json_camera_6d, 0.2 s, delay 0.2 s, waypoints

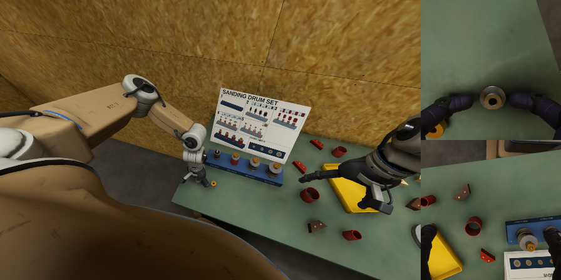R 339 144 391, 0 62 78, -88 -37 29, 126, tips 0 -74 146, 0 74 147. L -57 196 684, 0 62 78, -74 -53 42, 38, tips 0 28 131, 0 -27 131. Base. Head 28 51. Camera 659, 0 -62 -78
{"right": {"position": [0.339, 0.144, 0.391], "rotation": [-0.469, 0.692, -0.549, -0.883, -0.367, 0.291], "gripper": 0.126, "thumb": [0.000, -0.074, 0.146], "index": [0.000, 0.074, 0.147]}, "left": {"position": [-0.057, 0.196, 0.684], "rotation": [-0.675, 0.578, -0.459, -0.738, -0.529, 0.419], "gripper": 0.038, "thumb": [0.000, 0.028, 0.131], "index": [0.000, -0.027, 0.131]}, "base": [0.000, 0.000, 0.000], "head": [0.488, 0.898]}

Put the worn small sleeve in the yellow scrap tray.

{"right": {"position": [0.339, 0.144, 0.391], "rotation": [-0.469, 0.693, -0.548, -0.883, -0.367, 0.291], "gripper": 0.126, "thumb": [0.000, -0.074, 0.146], "index": [0.000, 0.074, 0.147]}, "left": {"position": [-0.057, 0.157, 0.635], "rotation": [-0.669, 0.579, -0.466, -0.744, -0.522, 0.418], "gripper": 0.041, "thumb": [0.000, 0.029, 0.131], "index": [0.000, -0.029, 0.131]}, "base": [0.000, 0.000, 0.000], "head": [0.487, 0.898]}
